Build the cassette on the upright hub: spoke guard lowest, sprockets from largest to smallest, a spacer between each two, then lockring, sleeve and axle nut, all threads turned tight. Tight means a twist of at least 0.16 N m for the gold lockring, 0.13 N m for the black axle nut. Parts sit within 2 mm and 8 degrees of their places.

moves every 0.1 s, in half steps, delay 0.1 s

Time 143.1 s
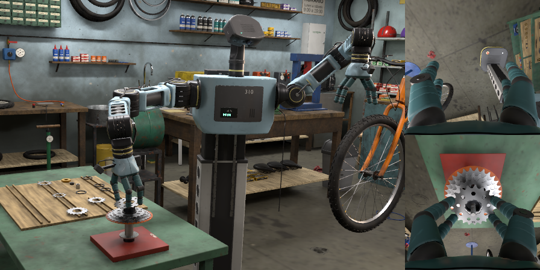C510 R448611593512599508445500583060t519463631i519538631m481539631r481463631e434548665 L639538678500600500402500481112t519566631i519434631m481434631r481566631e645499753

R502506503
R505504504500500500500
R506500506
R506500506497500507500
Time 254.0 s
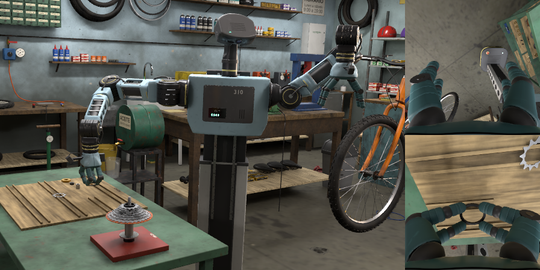C510 R403627676502600501450500586017t519483609i519517609m481518609r481481609e403544747 L616538647500600500400500503112t519566631i519434631m481434631r481566631e639499719

R564454385501500497500
R565454387
R564454385501500497500
R565454387
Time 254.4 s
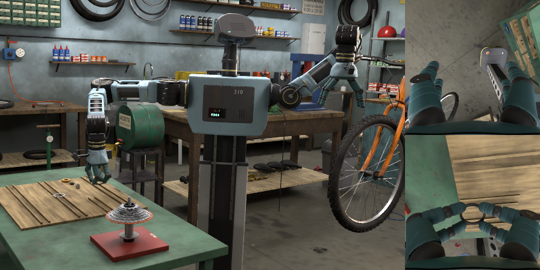C510 R412620659503600502450499586017t519483609i519517609m481518609r481481609e399544728 L616538647500600500400500503112t519566631i519434631m481434631r481566631e639498719

R564454385500500496500
R565454387
R565454387
R565456387499500498500
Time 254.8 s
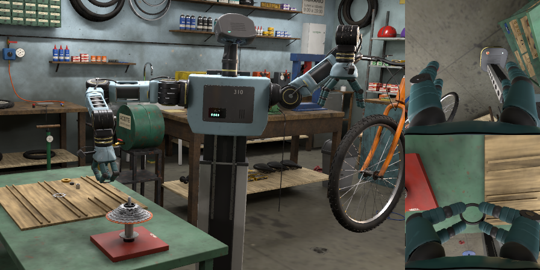C510 R423613640505600503450500586017t519483609i519517609m481518609r481481609e400543708 L616538647500600500400500503112t519566631i519434631m481434631r481566631e639498719

R566462384
R566468384499500498500e554486379
R566478384499498498500e563486383
R564484388
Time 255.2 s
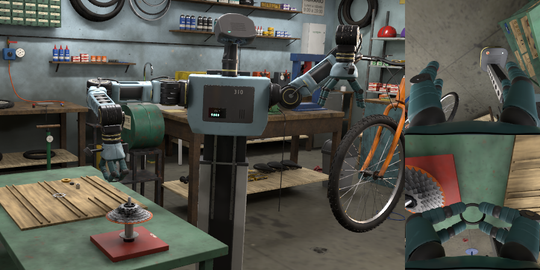C510 R434607620506600504450499586017t519483609i519517609m481518609r481481609e408541688 L616538647500600500400500503112t519566631i519434631m481434631r481566631e639498719

R559492395499500498500
R552496408
R545506422
R535518437497500499500
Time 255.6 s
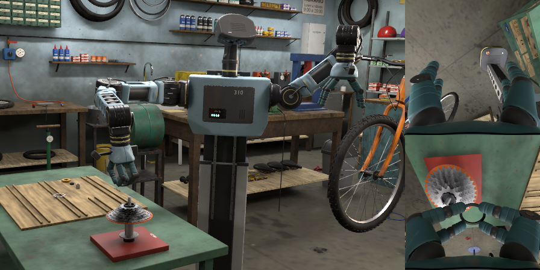C510 R444606603507600505449499586017t519483609i519517609m481518609r481481609e421541672 L616538647500600500400500503112t519566631i519434631m481434631r481566631e639499719

R524534453
R516546467
R507550484
R501546495
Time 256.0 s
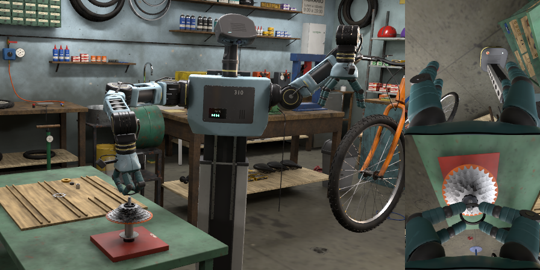C510 R448611594508600505449500586017t519483609i519517609m481518609r481481609e428545666 L617538647500600500400500503112t519566631i519434631m481434631r481566631e639499719

R497532499
hold
hold
hold
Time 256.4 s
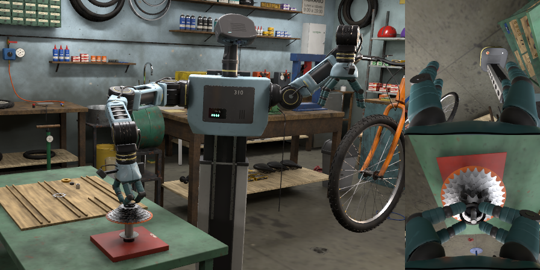C510 R448616594507600504449500586017t519483609i519517609m481518609r481481609e429546665 L616538647500600500400500503112t519566631i519434631m481434631r481566631e639499719

hold
hold
hold
R499498505
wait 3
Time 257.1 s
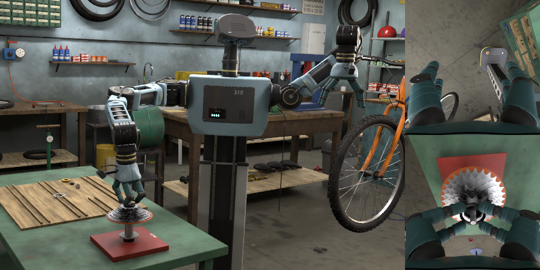C510 R448616594507600504449500586017t519483609i519517609m481518609r481481609e429546666 L616538647500600500400500503112t519566631i519434631m481434631r481566631e639499719

hold
R498502504499500498500
R498506504497500499500
R498508504
R499508503
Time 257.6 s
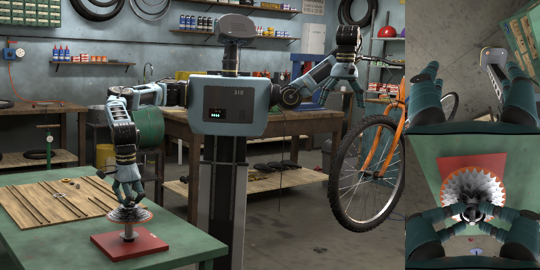C510 R448617594507600503449501586017t519483609i519517609m481518609r481481609e428547666 L617538647500600500400500503112t519566631i519434631m481434631r481566631e639499719

R502504503
R505502504
R503500505498500504500
R502500503495500508500
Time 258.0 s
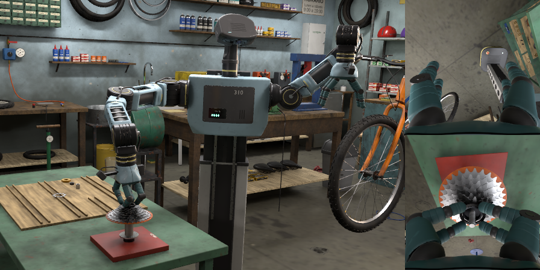C510 R448618594507600502449501586017t519483609i519517609m481518609r481481609e428547666 L616538647500600500400500503112t519566631i519434631m481434631r481566631e639499719

R500502504492500510500
R499502503493500511500
hold
hold
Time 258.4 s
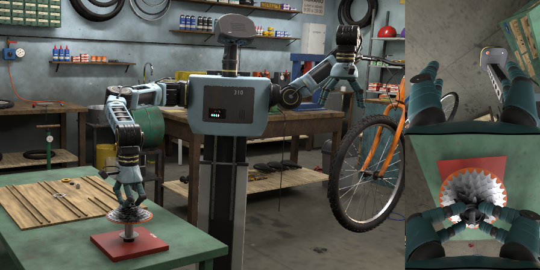C510 R448618594501600499449502586017t519483609i519516609m481518609r481481609e427546667 L616538647500600500400500503112t519566631i519434631m481434631r481566631e639499719

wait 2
Rt500501499i500498499m500498499r500503498
Rt500499500i500499500m500499500r500499500
Rt500498500i500502500m500502500r500498500
Rt500495500i500505500m500505500r500495500
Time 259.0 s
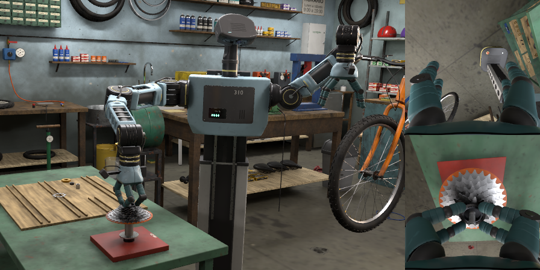C510 R448618594501600499449502586017t519483609i519516609m481518609r481481609e427546667 L616538647500600500400500503112t519566631i519434631m481434631r481566631e639499719

Rt500494500i500507500r500496500
Rt500496500i500505500
hold
hold
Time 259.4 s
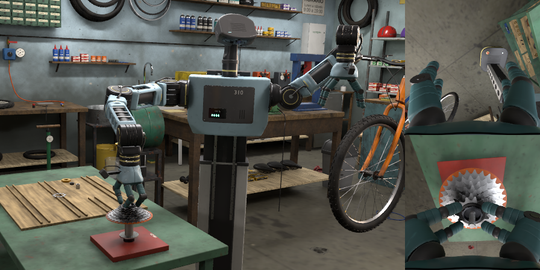C510 R448618594501600499449502586029t519477609i519523609m481523609r481477610e427546667 L617538647500600500400500503112t519566631i519434631m481434631r481566631e639499719

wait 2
R499482503
R499462503t500496502i500504502m500504502r500497502
R498438504r500496502
R497426507i500504502m500504502
